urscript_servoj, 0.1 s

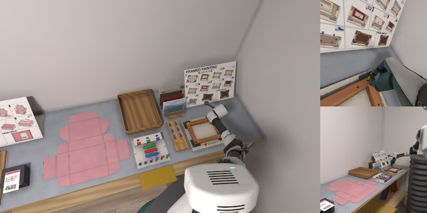R joints 3 48 56 23 -49 65, 328 -710 52, 5 9 -99, 26 -96 -8, 0, tips 15 39 124, 18 55 126, 6 45 63, -10 43 56, -22 42 51. Torso joints 451. Base. Camera 40 169 1292, 40 -42 -82, -66 -75 6
servoj([0.0572, 0.8420, 0.9690, 0.3995, -0.8567, 1.1347])
rq_move(255)
set_thumb([0.015, 0.039, 0.124])
set_index([0.018, 0.055, 0.126])
set_middle([0.006, 0.045, 0.063])
set_ring([-0.010, 0.043, 0.056])
set_little([-0.022, 0.042, 0.051])
set_torso([0.451])
set_base([0.000, 0.000, 0.0000])

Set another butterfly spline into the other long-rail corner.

servoj([0.0569, 0.8415, 0.9694, 0.3984, -0.8565, 1.1348])
set_thumb([0.018, 0.052, 0.120])
set_index([0.019, 0.040, 0.120])
set_ring([-0.011, 0.043, 0.055])
set_little([-0.021, 0.041, 0.052])
